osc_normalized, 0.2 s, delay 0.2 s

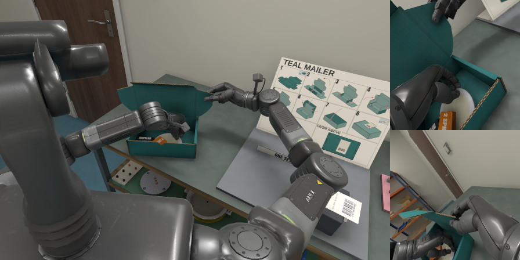R 651 -150 982, -18 94 -29, 97 21 9, 0, tips 14 39 124, 24 52 126, 6 53 125, -10 43 56, -22 42 51. L 590 -49 836, 14 -5 -99, -93 34 -15, 3, tips 12 -38 124, 24 -56 125, 6 -56 126, -10 -40 65, -21 -39 59. Base. Camera -83 -154 1441, 76 5 -65, 8 -100 3

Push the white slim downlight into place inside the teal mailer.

[0.000, 0.000, 0.000, 0.000, 0.000, 0.000, 1.00, 0.000, 0.000, 0.000, 0.000, 0.000, 0.000, 0.000, 0.000, 0.000, 0.000, 0.000, 0.000, 0.000, 0.000, 0.000, 0.000, 0.000, 0.000, 0.000, 0.000, 0.000, 0.82, 0.007, 0.000, -0.001, 0.000, 0.000, 0.000, 0.000, 0.000, 0.000, 0.000, 0.000, 0.000, 0.000, 0.000, 0.000, 0.000, 0.000, 0.000]
